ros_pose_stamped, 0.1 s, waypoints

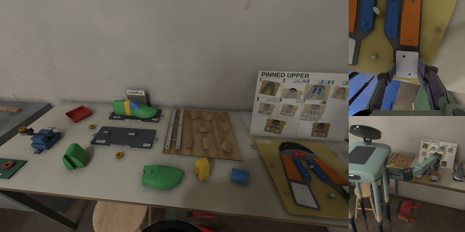R 376 -593 45, 1 0 -100, 9 -100 0, 52. Base. Camera 241 -4 490, 77 -3 -63, -4 -100 0
pose: {position: {x: 0.3759, y: -0.5926, z: 0.0447}, orientation: {x: 0.999, y: 0.047, z: 0.003, w: 0.001}}
gripper: {position: 0.0523}
base: {forward: 0.0000, left: 0.0000, turn_left: 0.000}

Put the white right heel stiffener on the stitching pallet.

pose: {position: {x: 0.3769, y: -0.5927, z: 0.0417}, orientation: {x: 0.999, y: 0.047, z: 0.002, w: 0.001}}
gripper: {position: 0.0390}
base: {forward: 0.0005, left: 0.0004, turn_left: 0.000}
